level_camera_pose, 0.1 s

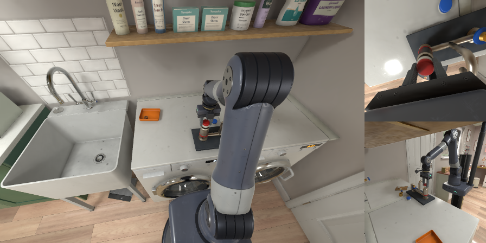R 129 565 492, 0 100 0, 99 0 12, 40. Camera 722, 0 75 67, 100 0 0
R532641373500600500599500512040

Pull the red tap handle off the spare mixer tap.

R532639373500600500599500512030
